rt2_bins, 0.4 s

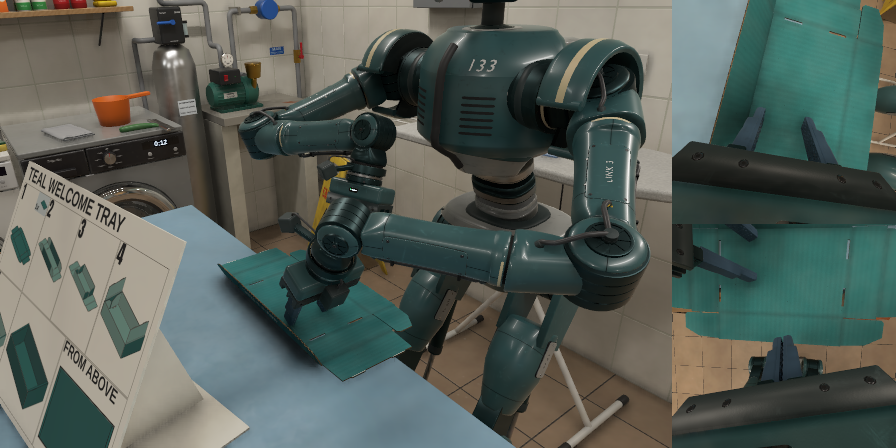R 334 -27 55, 35 9 -93, 24 -97 0, 1. L 465 35 17, 0 -51 -86, -100 1 0, 50. Base. Camera 829 643 477, -52 -75 -41, -81 59 -4

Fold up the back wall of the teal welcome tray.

0 111 131 96 133 110 143 255 128 128 127 128 128 128 138 128 128 128
